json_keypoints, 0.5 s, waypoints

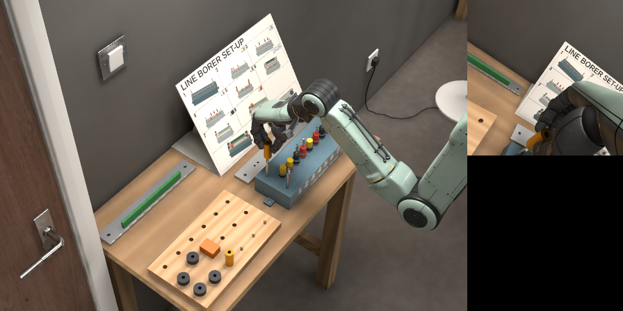R 572 -47 185, 1 1 -100, 97 -25 1, 11, tips 20 41 148, 31 72 150, 8 70 149, -14 51 68. Base. Camera 71 1035 1426, 33 -59 -73, -87 -49 0
{"arm": {"points": [570.7, -47.7, 305.4, 557.2, -43.2, 185.2, 587.6, -51.0, 185.6], "thumb": [19.8, 40.8, 148.0], "index": [31.0, 72.2, 149.8], "middle": [7.7, 70.4, 148.7], "ring": [-13.5, 51.3, 67.8]}, "base": [0.0, 0.0, 0.000]}

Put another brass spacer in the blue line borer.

{"arm": {"points": [565.6, -49.7, 296.1, 560.4, -45.0, 175.9, 579.7, -50.0, 176.5], "thumb": [22.1, 50.3, 145.1], "index": [30.0, 65.6, 148.1], "middle": [7.7, 69.4, 148.7], "ring": [-13.5, 50.5, 68.2]}}
